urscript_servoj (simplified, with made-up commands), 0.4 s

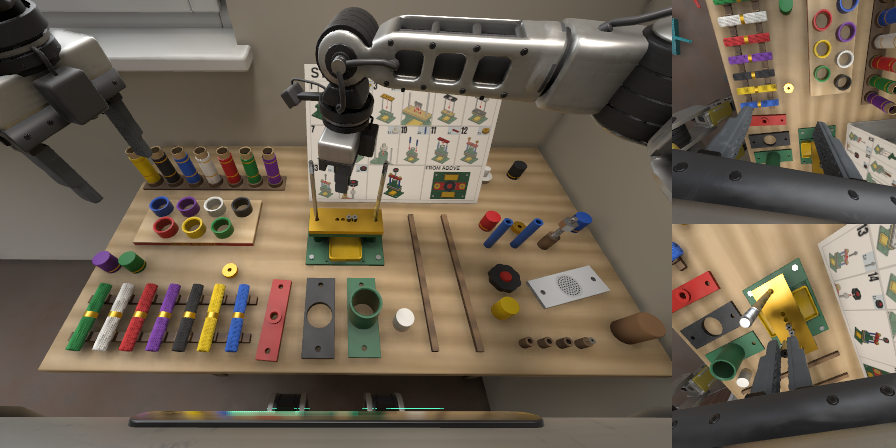R joints 88 16 -92 90 -92 87 -1, 439 -11 193, 0 1 -100, 97 -26 0, 9. L joints 88 65 -68 123 -80 108 -51, 350 261 310, 0 0 -100, 94 -34 0, 69. Torso joints 434. Base. Head 0 55. Camera 112 1 536, 57 0 -82, 0 -100 0
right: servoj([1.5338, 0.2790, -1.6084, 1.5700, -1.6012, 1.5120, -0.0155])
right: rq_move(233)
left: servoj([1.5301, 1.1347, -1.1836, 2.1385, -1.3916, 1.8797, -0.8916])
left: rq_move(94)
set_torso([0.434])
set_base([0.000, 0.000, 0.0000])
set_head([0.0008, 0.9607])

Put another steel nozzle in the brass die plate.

right: servoj([1.4266, 0.2520, -1.6773, 1.5094, -1.7010, 1.4049, -0.0285])
right: rq_move(254)
left: servoj([1.5297, 1.1356, -1.1834, 2.1386, -1.3911, 1.8790, -0.8921])
